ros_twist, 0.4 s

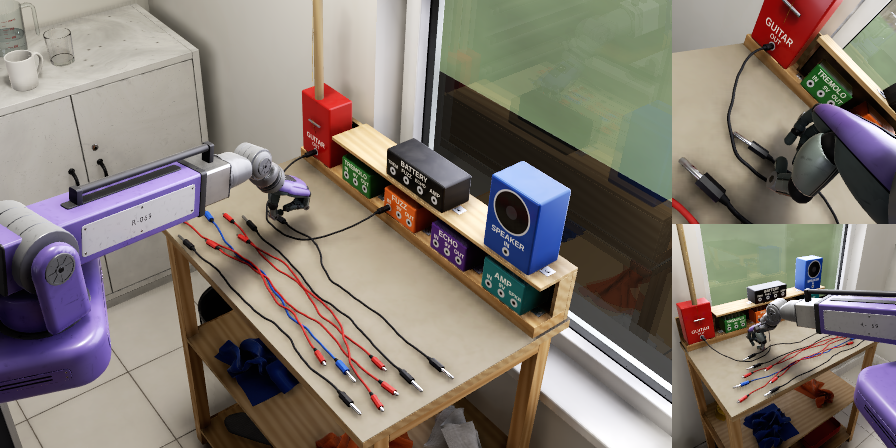R 566 371 875, -4 2 -100, 89 45 -3, 6, tips 18 30 104, 18 66 105, 6 36 87, -9 32 78, -19 32 70. Base. Camera 227 -1182 2053, 22 76 -61, 96 -28 0

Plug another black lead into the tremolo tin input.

twist: {linear: {x: -0.005, y: 0.007, z: -0.026}, angular: {x: 0.02, y: -0.04, z: -0.02}}
gripper: {position: 0.006}
thumb: {thumb_x: 0.000, thumb_y: 0.000, thumb_z: 0.000}
index: {index_x: 0.000, index_y: 0.000, index_z: 0.000}
middle: {middle_x: 0.000, middle_y: 0.000, middle_z: 0.000}
ring: {ring_x: 0.000, ring_y: 0.000, ring_z: 0.000}
little: {little_x: 0.000, little_y: 0.000, little_z: 0.000}
cmd_vel: {linear: {x: 0.000, y: 0.000}, angular: {z: 0.000}}
